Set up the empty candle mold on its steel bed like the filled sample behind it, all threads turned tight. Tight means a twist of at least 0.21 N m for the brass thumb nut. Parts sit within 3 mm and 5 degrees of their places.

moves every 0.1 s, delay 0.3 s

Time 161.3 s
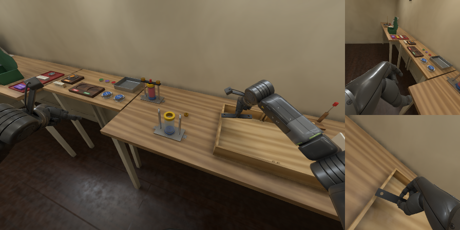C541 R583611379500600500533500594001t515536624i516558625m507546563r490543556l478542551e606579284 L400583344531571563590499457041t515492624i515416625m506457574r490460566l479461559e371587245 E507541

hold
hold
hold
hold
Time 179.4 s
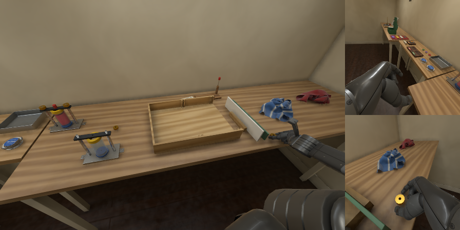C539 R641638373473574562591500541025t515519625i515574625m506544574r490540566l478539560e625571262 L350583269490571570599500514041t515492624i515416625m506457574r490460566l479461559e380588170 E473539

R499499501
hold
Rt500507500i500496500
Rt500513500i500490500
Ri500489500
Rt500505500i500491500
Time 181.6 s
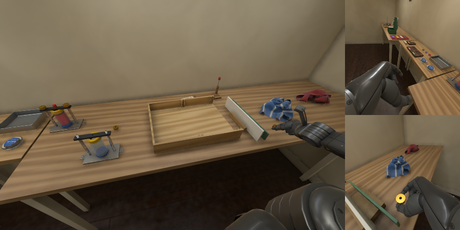C539 R633618372468574559587500549012t515529624i515568625m506544564r490541557l479541552e627560258 L350583269490571570599500514041t515492624i515416625m506457574r490460566l479461559e380588170 E473539

R450465494500489501500i502484495
R448468493500488500500t502516495
R447471493500488500500e499493497
R445473493500487500500
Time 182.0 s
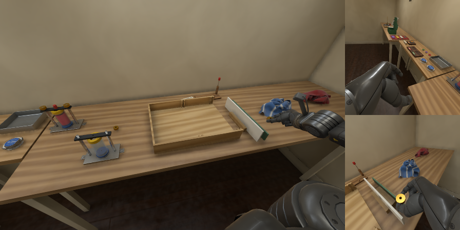C539 R618605370460574554581500559012t515529624i515567625m506545563r490542556l478542551e627553253 L350583269490571570599500514041t515492624i515416625m506457574r490460566l479461559e381588170 E473539

R444476494500487501500
R443478495500487500500
R443481496500487500500
R441482496500487500500e501502517
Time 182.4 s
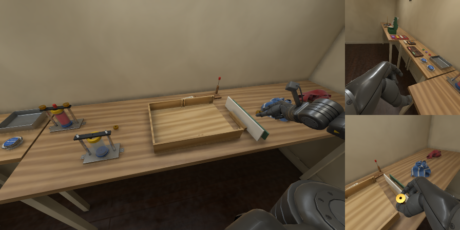C539 R595591366452574546569500572012t515529624i515567625m506545563r490543556l478542551e627548251 L350583269490571570599499514041t515492624i515416625m506457574r490460566l479461559e380587170 E473539

R441484497500486501500e500504522
R440486497500486501500e500505526
R441489498500486500500e497504533
R440490498501487500500e496504536
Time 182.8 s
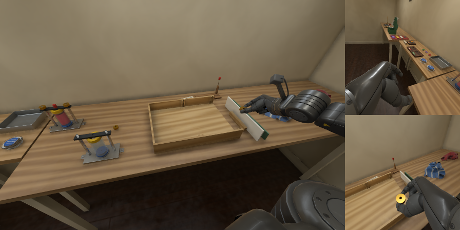C539 R573584363444574537556500583012t515529624i515567625m506545563r490543556l478542551e627547256 L350583269490571570599500514041t515492624i515416625m506457574r490460566l479461559e380588170 E473539

R440492498500487500500e494505540
R439494497500487500500
R440494496500486500500
R439496495500486501500
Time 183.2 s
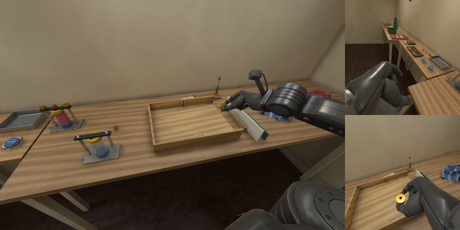C539 R550580361438574527540499592012t515529624i515567625m506545563r490543556l478542551e627549268 L350583269490571570599500514041t515492624i515416625m506457574r490460566l479461559e381588170 E473539

R440498493500487501500
R439499492500487500500
R440501491500487500500
R440502489500487500500
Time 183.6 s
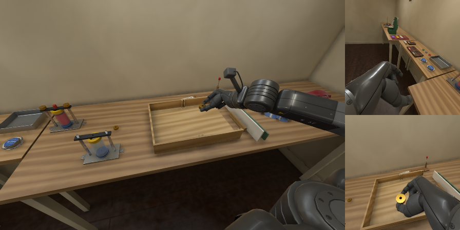C539 R527579359434574515523500597012t515529624i515567625m506545563r490543556l478542551e622551285 L350583269490571570599500514041t515492624i515416625m506457574r490460566l479461559e381588170 E473539

R441503488500487500500
R441504486500488500500
R441505486500488500500e461505541
R442506485500488501500
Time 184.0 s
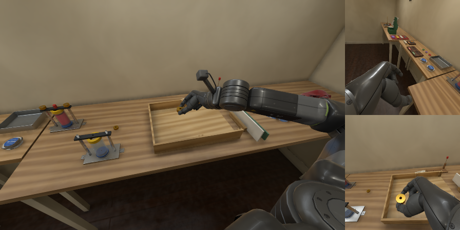C539 R504579354433574504505500600012t515529624i515567625m506545563r490543556l478542551e612554304 L350583269490571570599499514041t515492624i515416625m506457574r490460566l479461559e381588170 E473539

R442506485500488501500
R442508484500488500500t501513496i503486496
R442509485500488500500t500507498i502491498m500500499
R443510487501489500500i501492498
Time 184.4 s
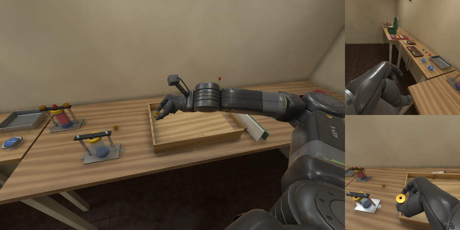C540 R482581348433574493489500599012t515529624i515567625m506545563r490543556l478542551e597556320 L350583269490571570599499514041t515492624i515416625m506457574r490460566l479461559e381588170 E473539

R443510487500489501500t501509498i501491498e448508520
R442510488500490501500t501512497i501489497e446506517
R442510488500490500500t502513497i502487497e447504514
R442510489501490500500t502515496i502486496
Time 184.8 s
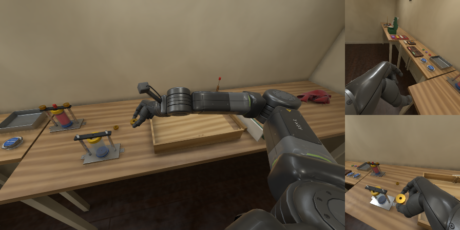C540 R462585343435574484475500597013t514528624i516567625m506545562r490543556l478542551e578560331 L350583269490571570599499514041t515492624i515416625m506457574r490460566l479461559e381588170 E473539

R445508490501491500500t502516495i502484495
R450505491500492501500
R461502493500494501500
R472499495t503516496
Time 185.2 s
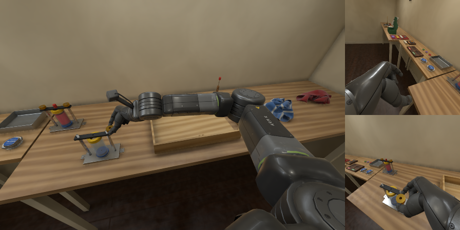C540 R440589337438574475462500593012t514529624i515567625m506545562r490543556l478542551e558561337 L351583269490571570599499514041t515492624i515416625m506457574r490460566l479461559e381588170 E473539

R485498498
R495497499t502511497i502489497
R500498500500500500500t501506499i501494499
Rm500500501
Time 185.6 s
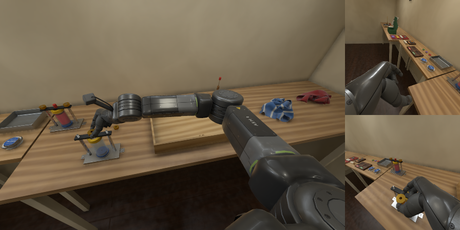C540 R422591334440574469454499589012t515529624i515567625m506545562r490543556l478542551e542563337 L351583269490571570599499514041t515492624i515416625m506457574r490460566l479461559e382588170 E473539

hold
Rr500500501l500500501
hold
R503499499
R504499499
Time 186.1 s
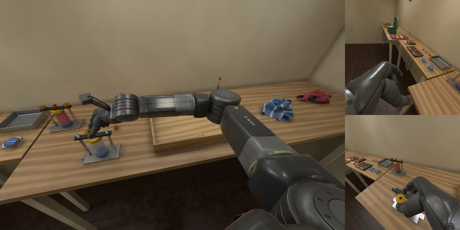C540 R421590334440574469454499589013t515528624i515568625m506545563r490543556l478542551e540562337 L351583269490571570599499514041t515492624i515416625m506457574r490460566l479461559e382588170 E473539

hold
hold
hold
hold
B502494505
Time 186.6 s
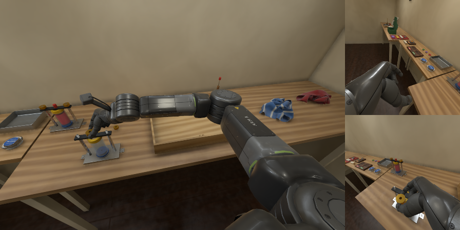C540 R422590334440574469454499589013t515528625i515568625m506545563r490543557l478542552e541563337 L351583269490571570599499514041t515492624i515416625m506457574r490460566l479461559e382588170 E473539

B506483514
B511469526
B515456536
B518447543
B521441548
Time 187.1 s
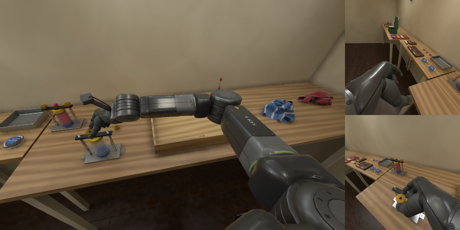C539 R422590334440574470454499589013t515528625i515568625m506545563r490543557l478542552e543563339 L351584269491571570599499514041t515492624i515416625m506457574r490460566l479461559e383588171 E473539

Rt501509498i501491498 B522441549
Rt502511497i502489497r500500499 B520444547
Rt502512497i502487497l501500499 B517452541
Rt501508498i501492498 B513462532
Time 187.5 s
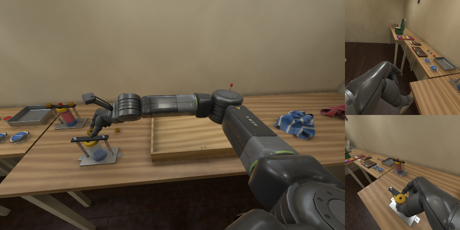C539 R423590335440574469454499589013t515528625i515568625m506545563r490543557l478542552e543563341 L352583269490571570599500514041t515492624i515416625m506457574r490460566l479461559e385587171 E473539

Rt501506498i501493498 B509476520
B504489509
Rl500500501
hold
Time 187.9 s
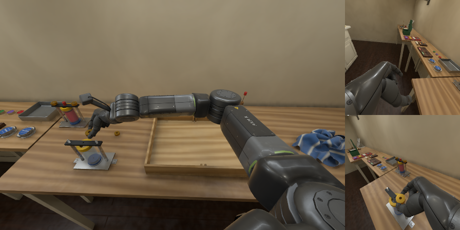C540 R421590333440574469454500589013t515529624i515567625m506545563r490543556l478542551e539562336 L350583268490571570599500514041t515492624i515416625m506457574r490460566l479461559e380588169 E473539

hold
hold
hold
hold
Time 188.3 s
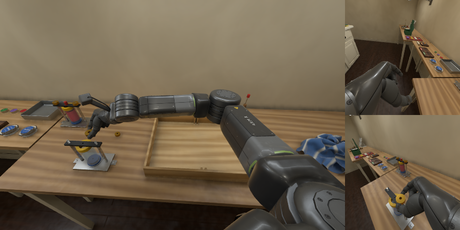C540 R421590333440574469454499589013t515528624i515567625m506545563r490543556l478542551e540563337 L350583268490571570599499515041t515492624i515416625m506457574r490460566l479461559e382588170 E473539

hold
hold
hold
hold
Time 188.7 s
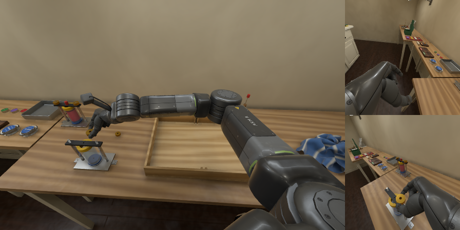C540 R422590334440574469454499589013t515528624i515567625m506545563r490543556l478542552e541563337 L351583269490571570599499514041t515492624i515416625m506457574r490460566l479461559e381587170 E473539

R503504501
R504510502499501500500
R504516502
R503516501
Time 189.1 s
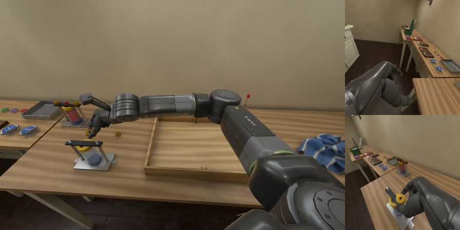C539 R422590334440574469454499589013t515528624i515567625m506545563r490543556l478542552e541563337 L351583269490571570599499514041t515492624i515416625m506457574r490460566l479461559e382588170 E473539

R502513500
R501508500
hold
hold
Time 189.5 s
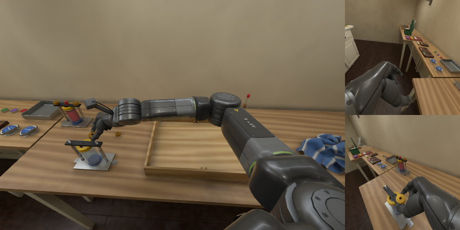C540 R422596334440574469455500589013t515528624i515567625m506545563r490543556l478542552e541566337 L351583269490571570599499514041t515492624i515416625m506457574r490460566l479461559e381588170 E473539

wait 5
R502500499
R503502498501500500500
R503504498
R502505499
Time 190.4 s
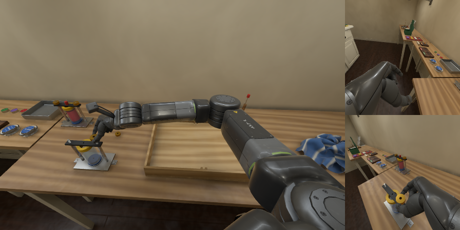C540 R422598334440574469455500589013t515528624i515567625m506545563r490543556l478542552e542567337 L351583269490571570599499514041t515492624i515416625m506457574r490460566l479461559e382588170 E473539

R501505500
R501506500
R501506500
R502506500
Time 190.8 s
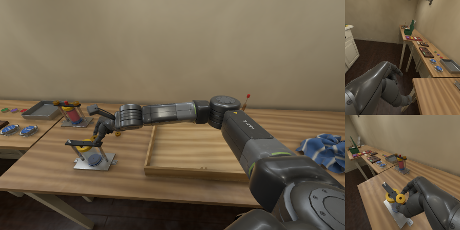C540 R423599334440574470455500589013t515528624i515567625m506545563r490543556l478542552e542568336 L351583269490571570599499514041t515492624i515416625m506457574r490460566l479461559e382588170 E473539

R502505500
R502504500
R501502500t501508499
Ri501493499
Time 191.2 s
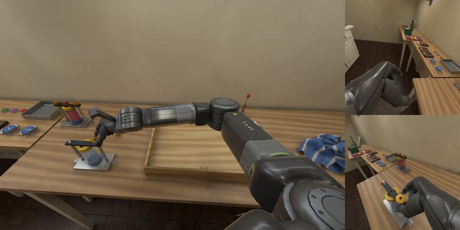C540 R423602334440574470455500589013t515528624i515567625m506545563r490543556l478542552e542570336 L351583269490571570599499514041t515492624i515416625m506457574r490460566l479461559e382588170 E473539

R501499500t500511498i501490498
Rl500500499
R501499500
hold
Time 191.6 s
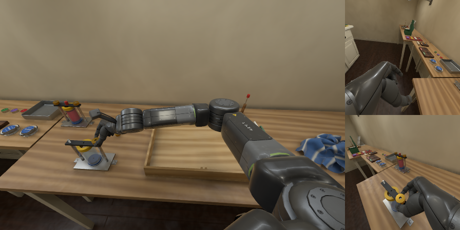C539 R423603334440574470455499589013t516528624i516567625m506545563r490543556l478542552e542570336 L351583269490571570599499514041t515492624i515416625m506457574r490460566l479461559e381588170 E473539

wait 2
R501499500t501506499i501494499
R501498500t500501500i500499500
Rt500499500i500501500
R501498500501499499500t500499500i500501500
R501498500505495498500t500498500i500502500
R500497499510491496500t500498500i500503500
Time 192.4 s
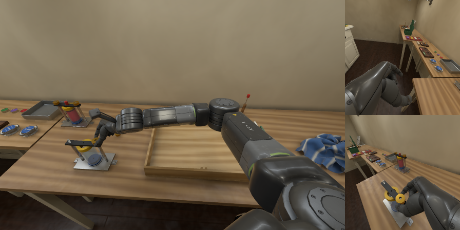C540 R423603334440574470455500589014t516528625i515568625m506545563r490543556l478542551e542570336 L351583269490571570599499514041t515492624i515416625m506457574r490460566l479461559e381588170 E473539

R500497499513488495500t500496500i500503500
R500496499514487495500t500495500m500499503r500498502l501499502
R500498499514487495500t500497500m500499507r500499504l500499503
R500497499514486495500m500498507r500497504l501497504
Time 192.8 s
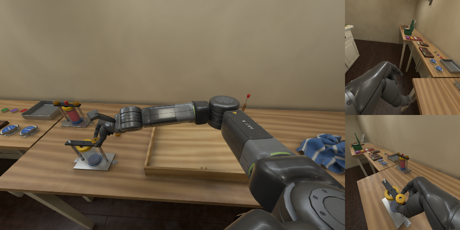C540 R423602334445579472448494585018t516525625i515571625m506545563r490543556l478542551e541568336 L351583269490571570599499514041t515492624i515416625m506457574r490460566l479461559e382588170 E473539

R500498499514487495500m500500506r500499506l501499505
R500498499514487495500m500500505r500500504
R500499498513487495500r500500504l500500503
R500500498513487495500
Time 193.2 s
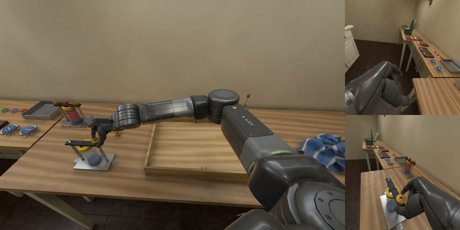C540 R422602334454586478435484574021t516522625i515572625m506543569r490541559l478540554e540562337 L351583269490571570599499514041t515492624i515416625m506457574r490460566l479461559e382588170 E473539

R501500499514487495500r500500502l500500502
R501500499514487495500r500500502
R501500499514487495500
R501501498514487495500
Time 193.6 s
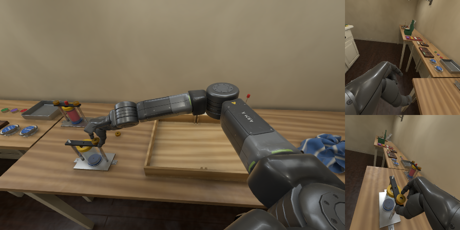C540 R422602334464593488421477556021t515522625i515572625m506543574r490540564l478539558e538557337 L351583269490571570599499514041t515492624i515416625m506457574r490460566l479461559e382588170 E473539

R501502498514487495500
R501502498513488495500
R502501499508492497500
R502500500504496499500
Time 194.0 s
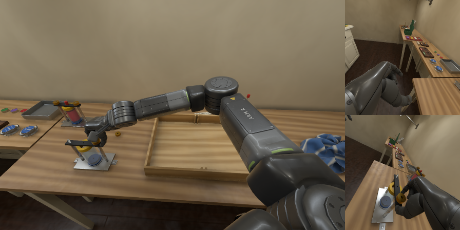C540 R423603334472596500411474536021t515521625i515572625m506543574r490540566l478539559e536552337 L351583269490571570599499514041t515492624i515416625m506457574r490460566l479461559e382588170 E473539

hold
R501499500500500500500
hold
hold
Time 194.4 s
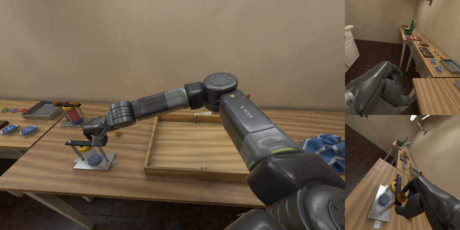C540 R423604334475597507407474525021t515521625i515572625m506543574r490540566l478539559e535549337 L351583269490571570599499514041t515492624i515416625m506457574r490460566l479461559e382588170 E473539

R509500504
R517500509
R520500511
R517499507
R514499500i500496500
